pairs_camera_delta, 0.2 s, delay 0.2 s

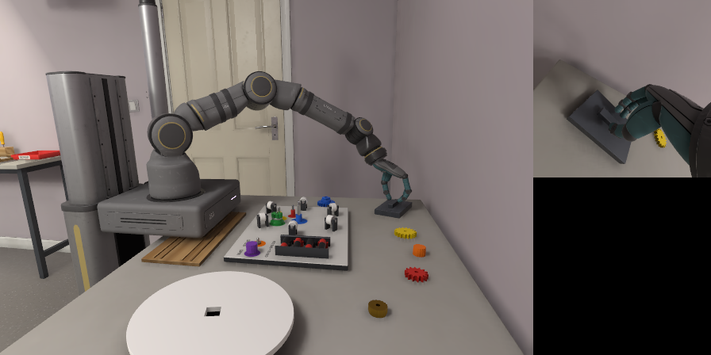R 366 57 944, 4 97 22, 78 11 -62, 19, tips 13 25 103, 20 56 105, 5 56 105. Base. Camera 319, -5 -97 -22

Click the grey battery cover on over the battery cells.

position x=+0 y=+13 z=+3 rotation rx=+0.1 ry=+0.0 rz=+0.0 grip=-5 thumb thumb_x=+0 thumb_y=+1 thumb_z=+1 index index_x=+0 index_y=-4 index_z=+1 middle middle_x=+0 middle_y=-3 middle_z=+1
